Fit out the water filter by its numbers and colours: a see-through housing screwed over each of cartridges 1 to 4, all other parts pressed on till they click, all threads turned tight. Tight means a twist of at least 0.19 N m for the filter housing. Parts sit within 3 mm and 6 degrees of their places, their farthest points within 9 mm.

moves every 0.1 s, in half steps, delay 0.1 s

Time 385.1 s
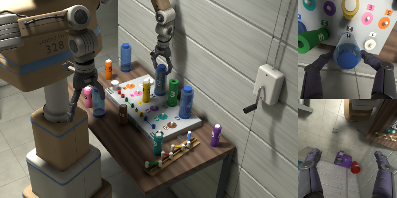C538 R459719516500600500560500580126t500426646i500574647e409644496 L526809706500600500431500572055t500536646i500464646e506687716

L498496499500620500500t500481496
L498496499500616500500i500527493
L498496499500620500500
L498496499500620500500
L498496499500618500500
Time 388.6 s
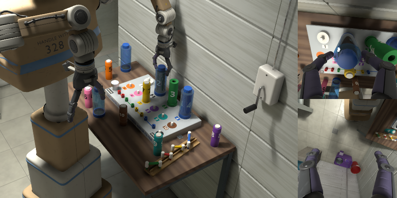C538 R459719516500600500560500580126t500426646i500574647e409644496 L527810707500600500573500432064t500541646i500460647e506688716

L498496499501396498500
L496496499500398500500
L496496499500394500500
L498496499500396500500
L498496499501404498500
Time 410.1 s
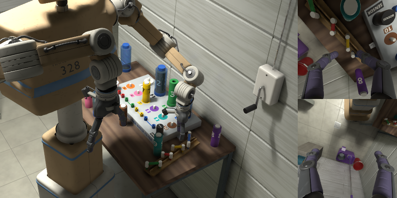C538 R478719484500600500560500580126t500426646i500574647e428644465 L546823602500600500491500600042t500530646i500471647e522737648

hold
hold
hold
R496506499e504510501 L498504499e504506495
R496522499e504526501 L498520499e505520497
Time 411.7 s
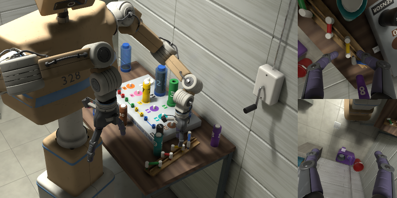C538 R477729484500600500560500580126t500426646i500574647e428654465 L546833602500600500491500600042t500530646i500471647e523746648

L498524501t500495500i500506500
L496526501t500495500i500506500
R496498499 L498530501t500495500i500506500
L498532501t500495500i500506500
L498522499t500495500i500506500
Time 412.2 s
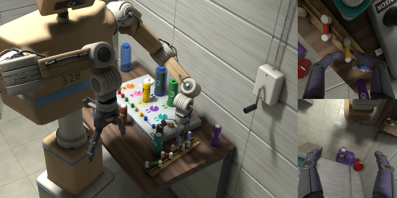C538 R477729484500600500560500580126t500426646i500574647e428654465 L546840602500600500491500600025t500521646i500479647e522747647

L496510499t500495500i500506500
L498500499t500495500i500506500
Lt500495500i500506500
Lt500495500i500506500
Lt500499500i500502499
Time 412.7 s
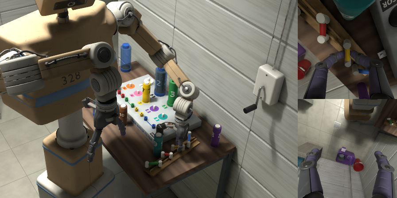C538 R477729484500600500560500580126t500426646i500574647e428654465 L546843602500600500491500600010t500514646i500487647e522748646

Lt500496498i500508496
Lt500491495i500515492
Lt500487494i500519491
L498494501
L498490501
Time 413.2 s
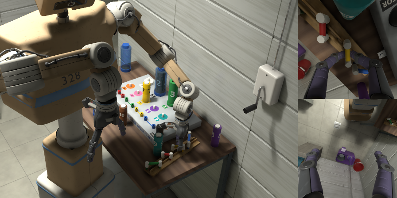C538 R477729484500600500560500580126t500426646i500574647e428654465 L546843602500600500491500600005t500512645i500490646e522748646

L496478501
L493464502500502500500
L489442509500514500500
L482424522500526500500e519466538
L469418539500534500500e526446557
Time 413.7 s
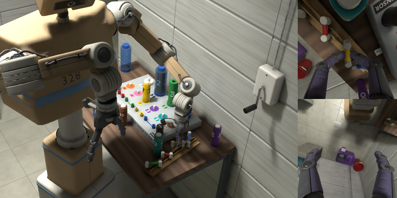C538 R477730484500600500560500580126t500426646i500574647e428654465 L545837603500600500495500600005t500512645i500490646e522746649

L456426556500536500500e529430568
L441444571501534502500e517430575
L434460582501534502500e500434577
L432478583501534502500e484442574
L431488585499536502500e474440572
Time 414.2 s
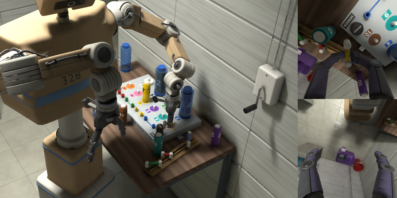C538 R477730484500600500560500580126t500426646i500574647e428654465 L534821618501600500524500597005t500512645i500490646e526731667

L432496583499536502500
L431502585499536502500
L434506582500534500500
L431508585500536500500
L432510583498536499500
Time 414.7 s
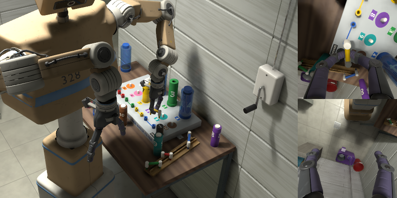C538 R477729484500600500560500580126t500426646i500574647e428654465 L517821640500600500553500585005t500512645i500490646e521714683

L435514580498534499500
L442518575500534500500
L452522564500534500500
L468524541498530499500
L480522521498524499500
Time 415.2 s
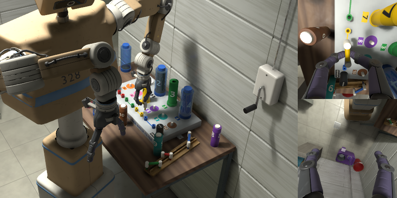C538 R477729484500600500560500580126t500426646i500574647e428654465 L502826660500600500576500565005t500512645i500490646e518707687

L490512508
L495502503501504498500
hold
hold
L496498499500500500500
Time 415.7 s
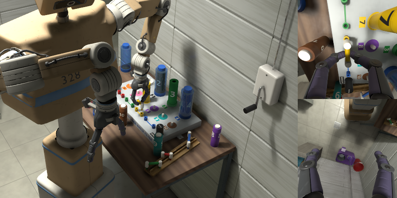C538 R477730484500600500560500580126t500426646i500574647e428654465 L500829663500600500583500556005t500512645i500490646e516709688

hold
L498504499
L499514498502500499500
L497522497
L497524497
L498522499
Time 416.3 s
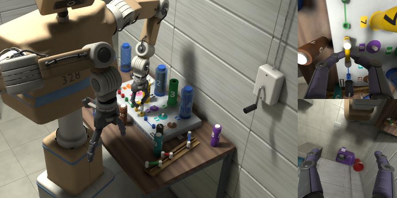C538 R477729484500600500560500580126t500426646i500574647e428654465 L500833663501600501583499556005t500512645i500490646e515712688

L498518499
L498510499
hold
hold
hold
Lt500494498i500509497
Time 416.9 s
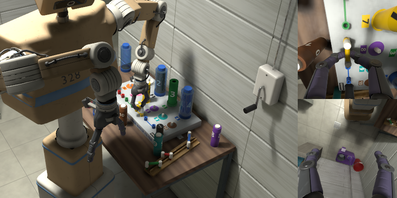C538 R477729484500600500560500580126t500426646i500574647e428654465 L500836663501600501583499556005t500512645i500490646e513716688

L498496501t500499500i500501500
L496492501t500502500i500498500
L496486501t500504500i500496500
L496480499498500499500
L498476499498500501500
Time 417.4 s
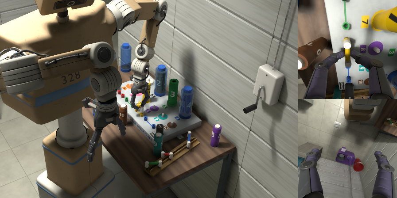C538 R477729484500600500560500580126t500426646i500574647e428654465 L500835663501600501583499556012t500515646i500487646e513715688

L498482501i500498500
L498490501i500498500
Li500498500
hold
Lt500496500i500505500
Li500505500
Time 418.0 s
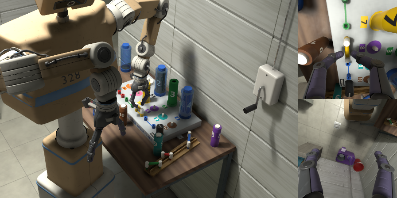C538 R477730484500600500560500580126t500426646i500574647e428654465 L500832663500600500583500556016t500517646i500484646e515712688

Lt500496500i500505500
Lt500496500i500505500
Lt500496500i500505500
Lt500496500i500505500
Lt500496500i500505500
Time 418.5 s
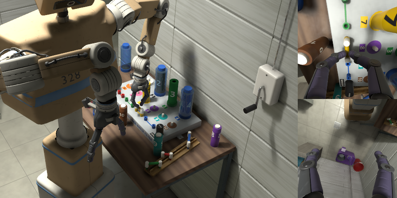C538 R477729484500600500560500580126t500426646i500574647e428654465 L500832663500600500583500556003t500510646i500491647e515712688

Lt500496500
L498500499t500490496i500515493
L498508499t500484492i500524487
L498518499t500491496i500515493
L499522502t500498499i500505498
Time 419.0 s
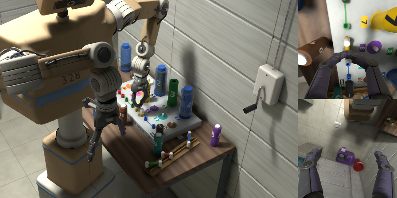C538 R477729484500600500560500580126t500426646i500574647e428654465 L500833663500600499583501556000t500506646i500495647e514712688

L499526502t500496498i500509496
L499526502t500495498i500512495
L499522502t500494498i500513495
L499510502t500493498i500515494
L499496502t500492498i500516494
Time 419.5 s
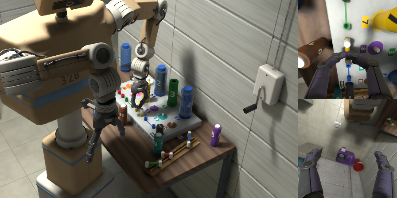C538 R477730484500600500560500580126t500426646i500574647e428654465 L499834663500600500583500556000t500506644i500493646e513714688

L499494502t500491497i500517493
hold
Lt500497498i500511495
hold
Lt500497499
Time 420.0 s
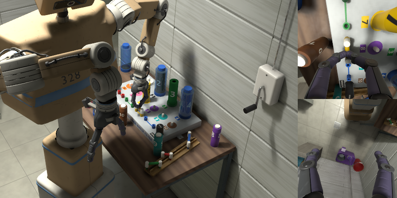C538 R477729484500600500560500580126t500426646i500574647e428654465 L500833663500600500583500556000t500505645i500493647e514713688

L500502500t500500499i500506497
L500506500t500507501i500497499
L500508500t500511501i500491499
L499510502t500511501i500489500
L498510499t500508501i500489501
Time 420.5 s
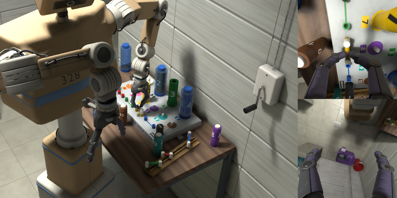C538 R477729484500600500560500580126t500426646i500574647e428654465 L500835663500600500583500556007t500513646i500489646e514714688

L498508499t500503500i500493500
Li500499500
Lt500499500
hold
hold
Lt500495500i500504500
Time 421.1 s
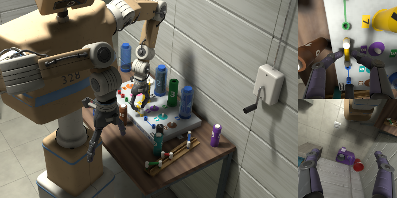C538 R477729484500600500560500580126t500426646i500574647e428654465 L500836663500600500583500556018t500517646i500482646e513716688

hold
Lt500495500i500504500
Lt500495500i500504500
Lt500499500i500505500
Lt500497499i500504499
Lt500492496i500511495
Lt500487494i500517492
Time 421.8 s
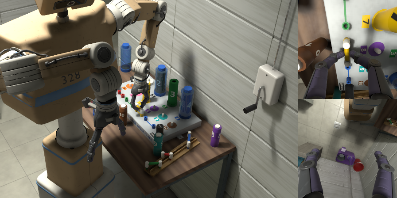C538 R477729484500600500560500580126t500426646i500574647e428654465 L500836663500600500583500556007t500511646i500487646e513715688

Lt500487494i500518491
L496494499t500487494i500518491
L496492499
Li500518492
L498492499
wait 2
L496494499t500490496i500514494
L498492499t500497499i500505498
L499474498t500501500i500499500
L506454493t500503500i500497500
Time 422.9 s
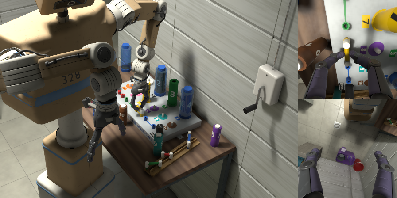C538 R477729484500600500560500580126t500426646i500574647e428654465 L500836663500600500583500556008t500512646i500487647e513715688

L522436479499498498500t500505500i500494500
L542432466t500517500i500484500
L564440449497496497500t500526500i500475500
L576460440496496499500
L586476434497496497500
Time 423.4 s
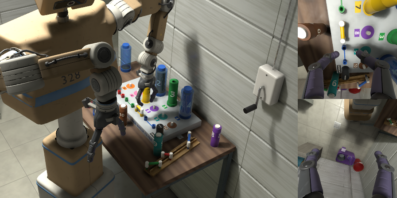C538 R477730484500600500560500580126t500426646i500574647e428654465 L510821655502600498581500558047t500533646i500469647e520704687

L589486433497496497500
L591492433497496497500
L596494437497496497500
L596496443497496497500
L597496450497496497500
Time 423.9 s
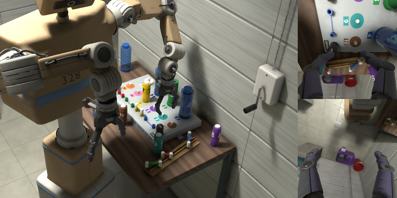C538 R477729484500600500560500580126t500426646i500574647e428654465 L535819637504600495579500561063t500540646i500460646e523710683

L599496455497496497500
L602496459497496497500
L607494465497496497500
L607494471497496497500
L608496476499496496500
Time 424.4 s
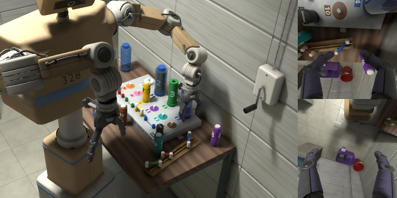C538 R477729484500600500560500580126t500426646i500574647e428654465 L562819627506599491577501563063t500540646i500460646e527723672

L608498477499496496500
L596500481497496495500
L585500484497494495500
L559504489500496494500
L537504493
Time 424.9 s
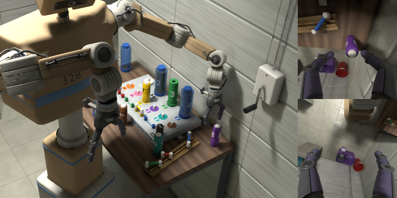C538 R477730484500600500560500580126t500426646i500574647e428654465 L587819621508599489575502566063t500540646i500460646e537727654

L517504498501498496500
hold
hold
hold
L496518501t500488500i500512500
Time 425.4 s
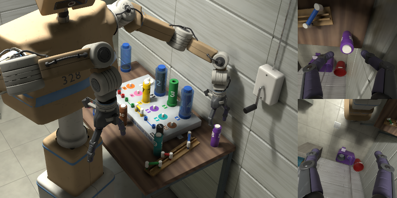C538 R477729484500600500560500580126t500426646i500574647e428654465 L591820620510599489574500567063t500540646i500460646e539727648

L496540501
L494548500t500488500i500512500
L496538501t500499500i500504500
L496522499t500492498i500511498
L496508499t500483494i500524492
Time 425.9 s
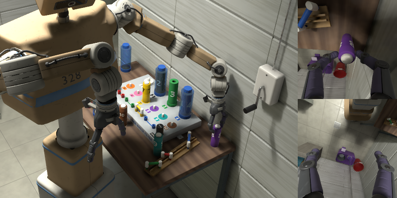C538 R477730484500600500560500580126t500426646i500574647e428654465 L591830620510599489574500567039t500528646i500472647e539731639

Lt500474490i500536484
L494496500t500474489i500537482
Lt500474489
L494492500
L492478500
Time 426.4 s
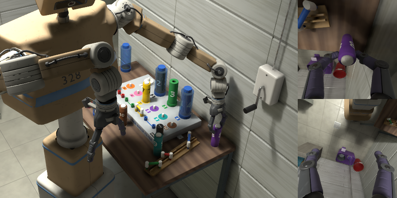C538 R477729484500600500560500580126t500426646i500574647e428654465 L591831620510599489574500567031t500524645i500476646e539731637

L487458501
L473436509498500499500
L456424517
L432426527
L414438533
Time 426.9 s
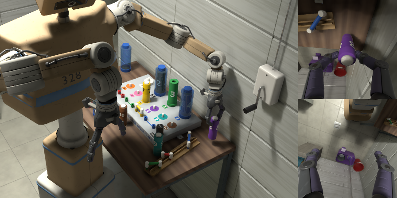C538 R477729484500600500560500580126t500426646i500574647e428654465 L585819623511599489574500567031t500524645i500476646e536728654

L403456536
L396468540499500502500
L395478544
L398482549
L400482556499502502500
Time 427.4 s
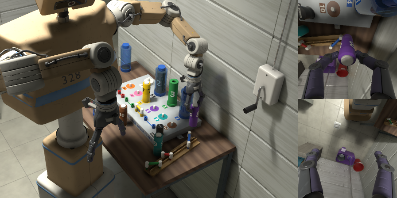C538 R477729484500600500560500580126t500426646i500574647e428654465 L561810633511599489574499567031t500524645i500476646e527715678

L405482559
L407482566
L412482571
L419482577
L424482583
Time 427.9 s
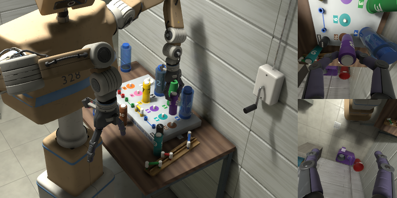C538 R477730484500600500560500580126t500426646i500574647e428654465 L538807650510599489574500567031t500524645i500476646e526688683

L427488586
L429498584
L439518571
L452534555
L470536533
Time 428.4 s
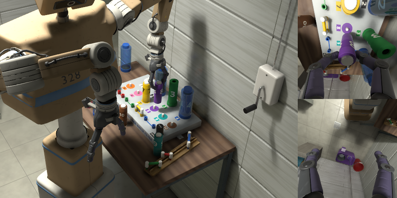C538 R477729484500600500560500580126t500426646i500574647e428654465 L521808670510599489574500567031t500524645i500476646e526682682

L486530515
L495516503
hold
hold
hold
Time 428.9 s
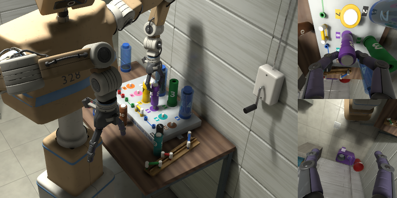C538 R477730484500600500560500580126t500426646i500574647e428654465 L519814674510599489574500567031t500524645i500476646e524689685

hold
L497506497t500470486i500543477
L497518497t500461479i500553464
L497526497t500460477i500554462
L496528499i500554461
L498526499
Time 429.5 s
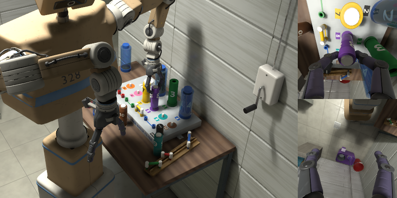C538 R477729484500600500560500580126t500426646i500574647e428654465 L519817673510599489574500567031t500523645i500476645e523693686

L498524499
L496522499
L496520501
L496520501
L496516499i500554464
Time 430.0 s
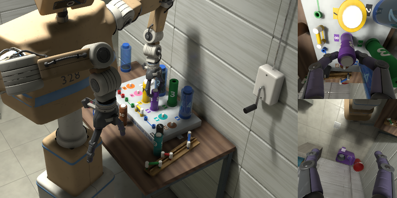C538 R477730484500600500560500580126t500426646i500574647e428654465 L519822673510599489574500567030t500523644i500476645e521698687

L496502499
L496488499
L496486499
Li500554462
hold
